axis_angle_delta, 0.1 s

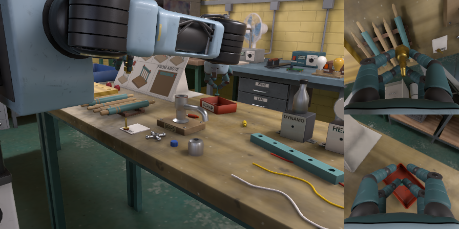R 701 22 962, 58 34 -74, 50 -87 0, 19, tips 18 -18 131, 19 18 131, -19 9 132, -19 -8 131. L 402 204 1026, 0 0 -100, -36 -93 0, 21, tips 19 19 131, 19 -18 130, -19 -6 127, -19 6 127. Base. Camera -170 -652 1174, 65 69 -30, 73 -68 1

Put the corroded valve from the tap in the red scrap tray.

right position: 0.0 -0.1 -0.2; rotation: 0.16 -0.39 -0.91 0.1; gripper: 2.0; thumb: 0.0 0.0 0.0; index: 0.0 0.0 0.0; middle: 0.0 -0.8 -0.3; ring: 0.0 0.8 -0.3
left position: 0.0 0.0 0.0; gripper: 0.6; thumb: 0.0 -1.5 -0.5; index: 0.0 2.3 -1.1; middle: 0.0 0.8 -0.4; ring: 0.0 -0.9 -0.5
base: 0.0 0.0 0.0
